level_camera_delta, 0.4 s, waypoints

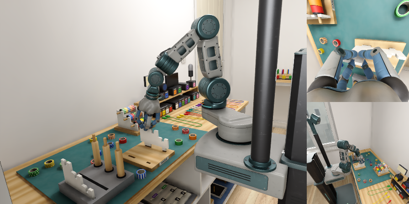R -65 379 975, -26 94 21, 9 23 -97, 12, tips 0 -15 156, 15 0 156, 0 16 156, -16 0 156. Base. Camera 1294, -2 26 97, 100 7 0

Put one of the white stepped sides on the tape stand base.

R500509499501499501488t500514492i481499489m500479488r521499487 B500500500
